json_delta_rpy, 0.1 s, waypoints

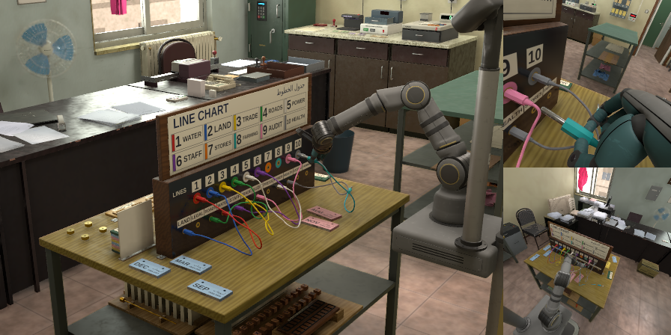R 566 36 182, 51 -2 -86, -1 -100 2, 2, tips 16 28 90, 15 48 91, 6 37 53. Base. Camera -695 1941 942, 60 -74 -32, -78 -63 -1

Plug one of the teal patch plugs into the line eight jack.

{"arm": {"position": {"x": 1.3, "y": 1.8, "z": -0.5}, "rotation": {"roll": 1.1, "pitch": 0.3, "yaw": -1.1}, "grip": 0.00, "thumb": {"thumb_x": 3.8, "thumb_y": 25.1, "thumb_z": -17.0}, "index": {"index_x": 5.9, "index_y": -24.0, "index_z": -21.4}, "middle": {"middle_x": 0.0, "middle_y": -0.5, "middle_z": 0.3}}, "base": {"forward": 0.2, "left": -0.3, "turn_left": 0.0}}
